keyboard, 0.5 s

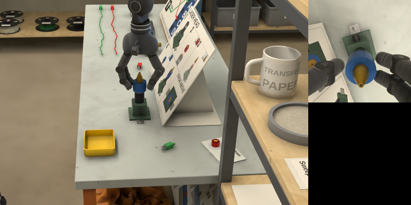R -30 731 1480, 0 100 0, -97 0 25, 45, tips 0 -35 177, 15 33 178, -15 33 178. Camera 849, 1 48 88, 100 -2 0

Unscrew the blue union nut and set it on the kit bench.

> a1 s1 e53
